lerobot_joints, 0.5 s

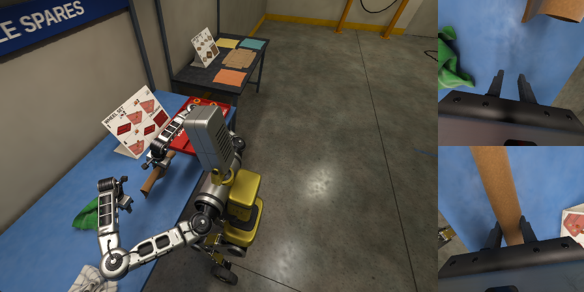R joints 110 16 -89 104 -83 91 -2, 400 3 127, 23 0 -97, 97 0 23, 35. L joints 108 54 -94 103 -77 97 -39, 431 243 102, 0 0 -100, -100 -1 0, 31. Torso joints 311. Base. Camera -131 475 1005, 25 -63 -74, -93 -37 0
{"right_j1.pos": 110.2, "right_j2.pos": 15.9, "right_j3.pos": -89.1, "right_j4.pos": 103.6, "right_j5.pos": -83.1, "right_j6.pos": 90.9, "right_j7.pos": -2.2, "right_grip.pos": 32, "left_j1.pos": 107.6, "left_j2.pos": 53.7, "left_j3.pos": -94.3, "left_j4.pos": 103.5, "left_j5.pos": -77.3, "left_j6.pos": 97.1, "left_j7.pos": -39.4, "left_grip.pos": 28, "t1.pos": 311.0, "forward.pos": 0.0, "left.pos": 0.0, "turn_left.pos": 0.0}

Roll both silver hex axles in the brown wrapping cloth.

{"right_j1.pos": 106.8, "right_j2.pos": 14.9, "right_j3.pos": -90.8, "right_j4.pos": 97.5, "right_j5.pos": -84.2, "right_j6.pos": 89.6, "right_j7.pos": -7.9, "right_grip.pos": 24, "left_j1.pos": 107.6, "left_j2.pos": 53.8, "left_j3.pos": -94.3, "left_j4.pos": 103.6, "left_j5.pos": -77.4, "left_j6.pos": 97.0, "left_j7.pos": -39.4, "left_grip.pos": 28, "t1.pos": 311.3, "forward.pos": 0.0, "left.pos": 0.0, "turn_left.pos": 0.0}
